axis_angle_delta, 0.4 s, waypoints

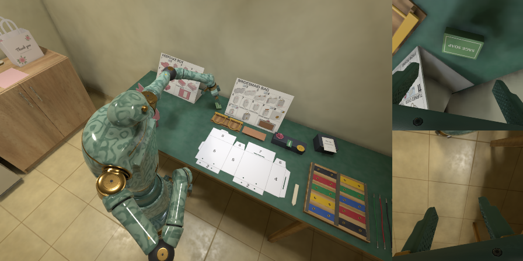R 340 -142 125, 2 1 -100, 0 100 1, 58. L 482 668 101, 45 10 -89, -23 97 0, 104. Base. Camera 418 -491 1109, -5 62 -78, 99 13 3

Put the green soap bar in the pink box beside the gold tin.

right position: 0.0 0.0 0.0
left position: 0.6 0.3 -2.6; rotation: -0.02 0.05 1.00 0.5
base: 0.0 0.0 0.0
